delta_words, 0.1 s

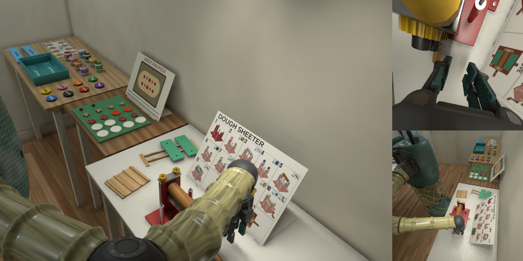R 142 809 616, 0 100 0, 79 0 62, 36. Base. Camera 913, 2 58 82, 100 -3 0

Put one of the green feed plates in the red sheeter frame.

R left 2 up 41 away 6 B500500500
